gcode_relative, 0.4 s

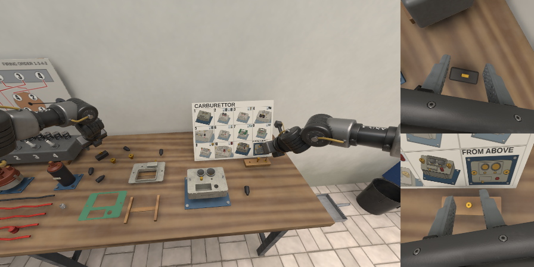R 679 -226 955, 54 24 -81, 40 -92 0, 36. L 625 612 945, 28 52 -81, 88 -47 0, 50. Base. Camera 135 10 1475, 77 9 -63, 12 -99 0

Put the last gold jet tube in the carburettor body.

T1 G91 G1 X-0.9 Y1.5 Z-8.2
